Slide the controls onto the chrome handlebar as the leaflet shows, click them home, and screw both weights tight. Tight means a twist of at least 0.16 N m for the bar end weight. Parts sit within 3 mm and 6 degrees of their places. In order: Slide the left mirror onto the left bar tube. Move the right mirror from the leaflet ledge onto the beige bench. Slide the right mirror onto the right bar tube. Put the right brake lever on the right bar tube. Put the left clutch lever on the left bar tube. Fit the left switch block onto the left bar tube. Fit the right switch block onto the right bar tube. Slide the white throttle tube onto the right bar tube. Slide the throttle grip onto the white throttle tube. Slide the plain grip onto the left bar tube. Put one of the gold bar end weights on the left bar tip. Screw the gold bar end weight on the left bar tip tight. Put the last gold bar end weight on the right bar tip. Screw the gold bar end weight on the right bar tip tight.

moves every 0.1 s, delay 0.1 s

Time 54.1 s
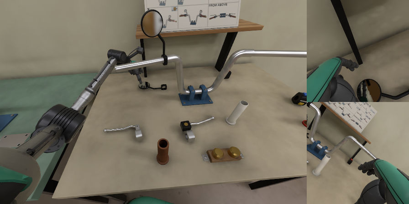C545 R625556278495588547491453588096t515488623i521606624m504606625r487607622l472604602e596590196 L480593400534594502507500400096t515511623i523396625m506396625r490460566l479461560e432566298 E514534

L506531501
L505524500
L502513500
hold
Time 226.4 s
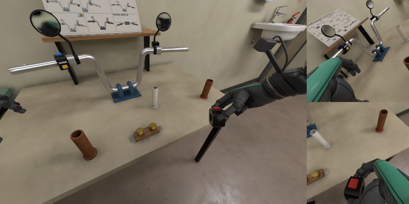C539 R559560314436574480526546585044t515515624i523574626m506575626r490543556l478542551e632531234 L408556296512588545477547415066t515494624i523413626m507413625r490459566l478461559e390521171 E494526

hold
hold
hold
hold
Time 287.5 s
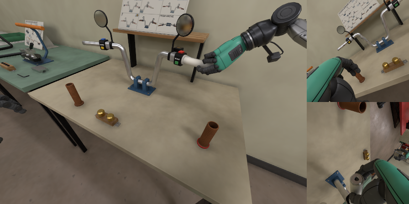C539 R557538361457546578440550437022t515527624i524563625m506566625r490543556l478542551e617530268 L408556296512589545477547414066t515494624i523413626m507413625r490459566l478461559e390521171 E494526

R495499505
R500500499t502516495i498491497m500489496
R501500499
hold
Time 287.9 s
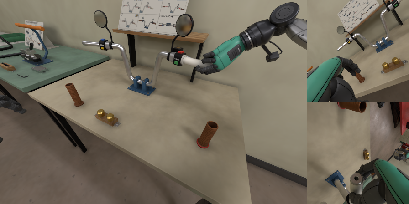C539 R557538361457546578440550438022t516527624i524563625m507566625r490543556l478542551e617530269 L408556296512589545477547415066t515494624i523413626m507413625r490459566l478461559e390521171 E494526

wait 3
Rt500509498i499495499m499494498
Rt500501500i500499500m500499500
R500499500t500499500i500501500m500501500
Rt500499500i500501500m500501500
Rt500498500i500502500m500502500
Rt500497500i500502500m500502500
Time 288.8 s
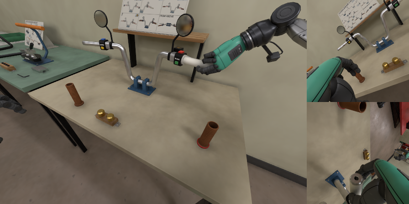C539 R557537361457546578440550438026t516525624i525565625m507568625r490543556l478542551e617530269 L408556296512589545477547414066t515494624i523413626m507413625r490459566l478461559e390521171 E494526

Rt500492500i500511500m500509500r500499502l500499501
Rt499487500i499515500m500513500r500498506l501498505
Rt499485500i499517500m500515500r500499504l500499504
Rt499490500r500497504l500499503
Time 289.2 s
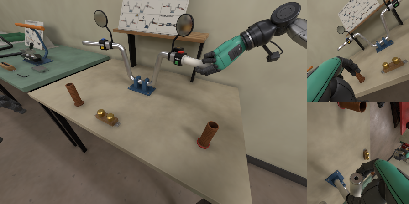C539 R557537361457546578440550438043t516518624i524576626m507576625r490542558l478541553e617530269 L408556296512589545477547414066t515494624i523413626m507413625r490459566l478461559e390521171 E494526

Rr500498504l501498503
hold
Rl501499502
Rr500500502l500500501
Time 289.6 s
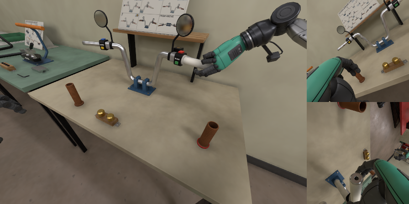C539 R557537361457546578440550438063t515508624i524586625m507586625r490539564l479538557e617530269 L408556296512589545477547414066t515494624i523413626m507413625r490459566l478461559e390521171 E494526

R503497494
R510491484r500501501l500501501
R520485472499501500500r500501501
R530482462497502500500l500501501
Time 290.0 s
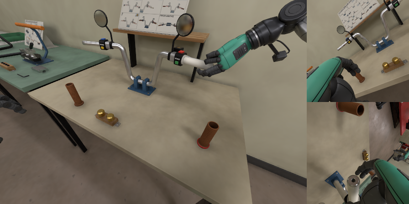C539 R560535357457546578440550438063t515507624i524586625m507586625r490540566l479539559e619530266 L408556296512589545477546414066t515494624i523413626m507413625r490459566l478461559e390521171 E494526

R531484462492505501500
R522492471485510503500
R510500481480514504500
R499506488478516505500
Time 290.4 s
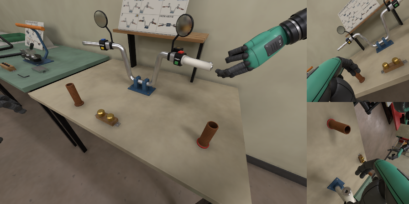C539 R570531343464556575432539438063t515507624i524586625m507586625r490540566l478539559e625529256 L408556296512588545477547415066t515494624i523413626m507413625r490459566l478461559e390521171 E494526

R493510491478517505500
R490512491478517504500
R489512492478517504500
R489512493478516504500e498498504
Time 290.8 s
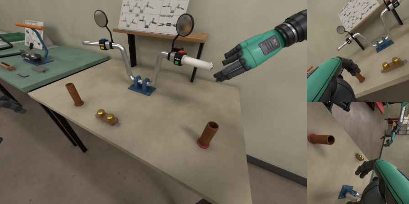C539 R568536339476575561417516447063t515507624i524586625m507586625r490540566l478539559e625529256 L408556296512589545477547414066t515494624i523413626m507413625r490459566l478461559e390521171 E494526

R491512493478516504500
R492511493478516504500
R494511494478515503500
R495510494478515503500
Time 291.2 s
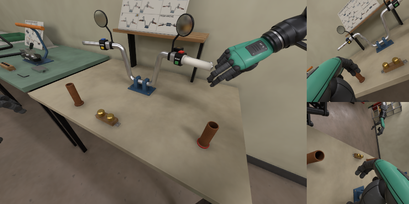C539 R564541335482590540406496466063t515507624i524586625m507586625r490540566l478539559e624529258 L408556296512589545477547414066t515494624i523413626m507413625r490459566l478461559e390521171 E494526

R497509493477514503500
R498509492476513502500
R498509492476512502500
R499509492475512501500
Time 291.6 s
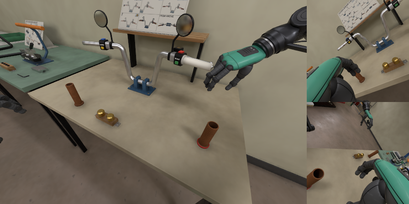C539 R563546331483598511402484488063t515507624i524586625m507586625r490540566l478539559e623529260 L408556296512589545477547414066t515494624i523413626m507413625r490459566l478461559e390521171 E494526

R499508491475511500500
R499508490475510499500e496499507
R499509489475509498500e497499504
R499511488474509497500
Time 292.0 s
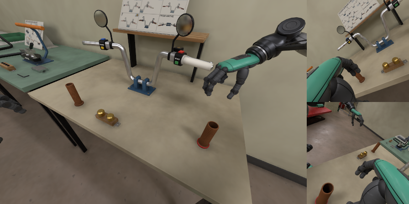C539 R562550325482595475402484511063t515507624i524586625m507586625r490540566l478539559e621530263 L408556296512589545477547414066t515494624i523413626m507413625r490459566l478461559e390521171 E494526

R498516488474508497500
R497523489476507496500
R498528492479507495500
R497531495484506496500
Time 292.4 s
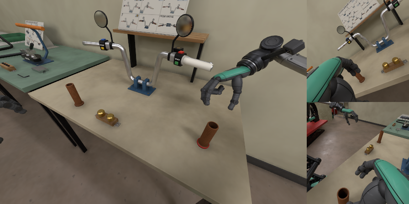C539 R561557321482584448403494524063t515507624i524586625m507586625r490540566l478539559e620532265 L408557296512589545477547414066t515494624i523413626m507413625r490459566l478461559e390521171 E494526

R498526498489504498500
R499513499
R500503500
hold
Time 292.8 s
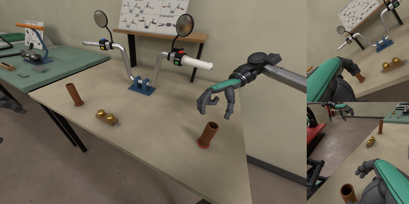C539 R561565319481576438404500530063t515507624i524586625m507586625r490540566l478539559e619535266 L408557296512589545477546414066t515494624i523413626m507413625r490459566l478461559e390521171 E494526

hold
hold
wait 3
R500510495t500502500m499499500
R499522490500501500500t500507500i500497500m499497500r500500499l500500499
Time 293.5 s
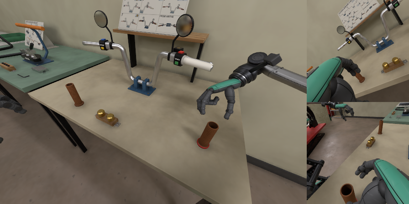C539 R561565319481577439404500530063t515507624i524586625m507586625r490540566l478539559e619535266 L408557296512589545477547414066t515494624i523413626m507413625r490459566l478461559e390521171 E494526

R498530486t500502500i500498500m500498500r499500500l501500500
R497530486500501500500t500506500i500497500m500497500r500500499
R497526488501501500500t500498500i500499500m501500500r500500501l500500501e506501490
R498520491i500501500m500501500
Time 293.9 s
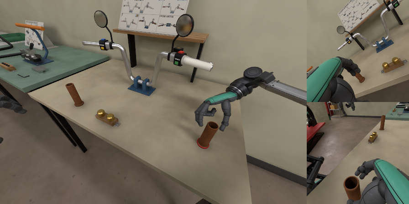C539 R560577314480577439405500531055t515513624i524583625m506583625r490540566l479539559e621538262 L408557296512589545477547414066t515494624i523413626m507413625r490459566l478461559e390521171 E494526

R499511495i500501500m500501500
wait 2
Rr500500499
Rt500503500i500497500m500497500
Rt500509500i500492500m500492500
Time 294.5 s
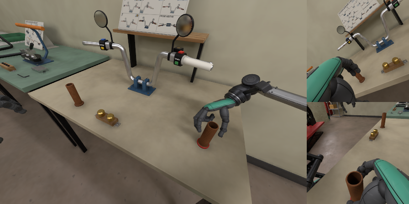C539 R559581313480577440405500531059t515510624i524584625m506584625r490540566l478539560e622538260 L408557296512589545477547414066t515494624i523413626m507413625r490459566l478461559e390521171 E494526

Rt500512500i500488500m500488500
Rt500511500i500488500m500488500
Rt500501500i500499500m500499500
Rt501507499i500497499m500497499r500500499l501500498
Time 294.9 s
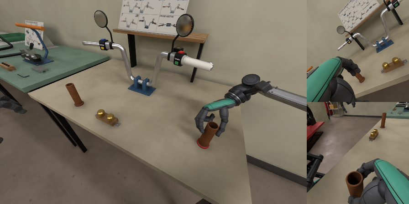C539 R559581313480577440405500531036t515521624i524572626m506572625r490540566l478539560e622538260 L408557296512589545477547414066t515494624i523413626m507413625r490459566l478461559e390521171 E494526

Rt501514497i499494499m500494498r500500497
Rt501518496i499490498m500490497l501500497
Rr500500497
Rt501517496i499491498m499490497r500500497l501500497
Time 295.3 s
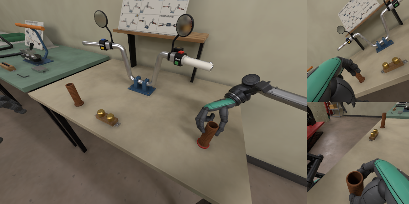C539 R559581313480577440405500531031t515524624i523570625m507571625r490540564l479539558e622538260 L408557296512589545477547414066t515494624i523413626m507413625r490459566l478461559e390521171 E494526

Rr500500497
Rr500500497l500500498
Rt502517496r500500497l500500498
R500497500
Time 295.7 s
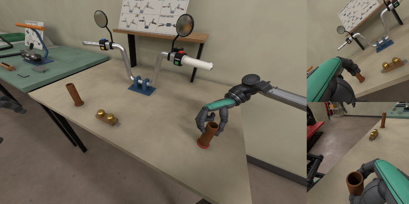C539 R559581313480577440405500531031t515524624i523570625m506570625r490540560l479539554e622538260 L408557296512589545477547414066t515494624i523413626m507413625r490459566l478461559e390521171 E494526

R500486500r500501498l500501498
R501473500503498500500
R504467502509493500500
R508469505515487500500r499501499l500501499
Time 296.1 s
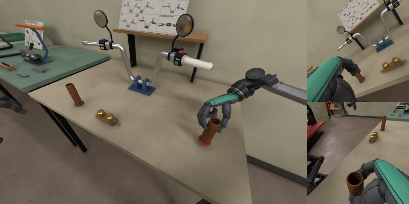C539 R560574313481579442404499529031t515524624i523570625m506570625r490541557l479540552e623536260 L408557296512589545477547414066t515494624i523413626m507413625r490459566l478461559e390521171 E494526

R512475507518483500500
R515480509518482501500
R516483509519482501500m500492498r500502499l500501499
R515485508519481501500
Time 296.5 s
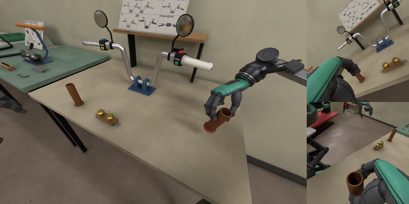C539 R565565316492591460400494505031t515524624i523570625m506570625r490542557l478541551e622534261 L408557296512589545477547414066t515494624i523413626m507413625r490459566l478461559e390521171 E494526

R514486507519481501500
R513486507519482502500
R513487506520483502500
R513487505520483502500e505493491
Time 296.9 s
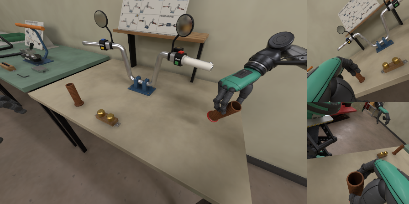C539 R571559320498599486403495478031t515524624i523570625m506570625r490543556l478542551e622532261 L408557296512589545477547414066t515494624i523413626m507413625r490459566l478461559e390521171 E494526

R512487504520483502500
R511487503520484502500
R511487503521484502500
R512487503521485503500t500517495m500491497
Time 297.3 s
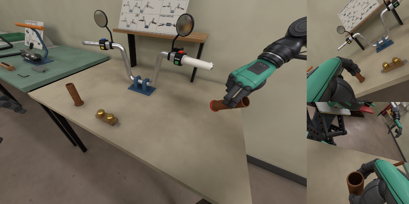C539 R576554323496599515411503455031t515524624i523570625m506570625r490543556l478542551e624530257 L408556296512589545477547414066t515494624i523413626m507413625r490459566l478461559e390521171 E494526

R512487503521485503500
R512487503521486502500
R513486504522486502500
R514486505522486502500
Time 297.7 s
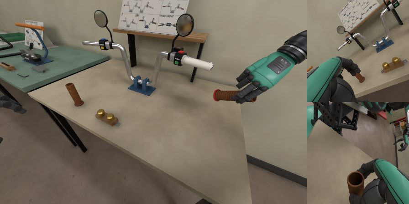C539 R581549325487590543421517441031t514524624i523570625m506570625r490543556l478542551e627529251 L408556296512589545477547414066t515494624i523413626m507413625r490459566l478461559e390521171 E494526

R513486507523486502500
R511486509523486502500
R506486513521487501500
R501486517520488501500
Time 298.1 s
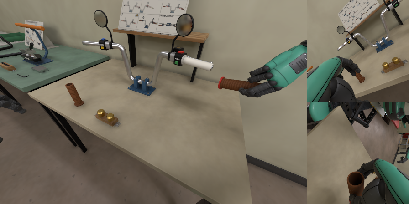C539 R585541330473569567435538435031t514524624i523570625m506571625r490543556l478542551e629529243 L408556296512588545477547415066t515494624i523413626m507413625r490459566l478461559e390521171 E494526

R494489520516490501500
R491492519512492500500
R492495513507496500500
hold
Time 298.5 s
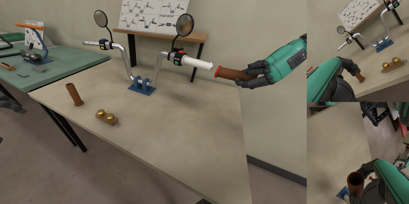C539 R583537338465556575442550435031t514524624i523570625m506571625r490543556l478542551e629529246 L408556296512589545477546414066t515494624i523413626m507413625r490459566l478461559e390521171 E494526

hold
hold
hold
R496501503502499503500t502517496
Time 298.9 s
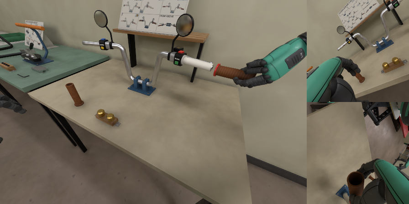C539 R583537338465556575442550436031t514524624i523570625m506571625r490543556l478542551e629529246 L408556296512589545477547414066t515494624i523413626m507413625r490459566l478461559e390521171 E494526

R494501505504498505500
R495501504504498504500
hold
hold
